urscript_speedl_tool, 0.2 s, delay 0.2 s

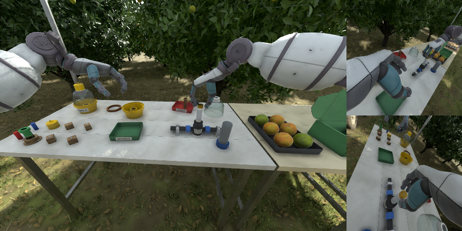R 136 243 531, 1 100 2, -85 0 52, 33, tips 22 31 153, 34 84 154, 8 85 154. L -249 164 496, 58 74 -35, -52 -1 -86, 60, tips 21 -18 153, 34 -98 154, 9 -98 154. Base. Head -1 30. Camera 423, 0 51 86, 100 0 0

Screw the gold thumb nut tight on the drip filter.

speedl(in_tool([-0.001, 0.006, -0.003, -0.01, 0.02, -1.25]), a=5) # right
rq_move(191) # right
set_thumb([0.003, 0.018, 0.000]) # right
set_index([0.000, -0.010, 0.000]) # right
set_middle([0.005, -0.014, 0.000]) # right
speedl(in_tool([0.000, 0.000, 0.000, 0.00, 0.00, 0.00]), a=5) # left
rq_move(127) # left
set_thumb([0.000, 0.000, 0.000]) # left
set_index([0.000, 0.000, 0.000]) # left
set_middle([0.000, 0.000, 0.000]) # left
set_base([0.000, 0.000, 0.00])
set_head([0.00, 0.00])
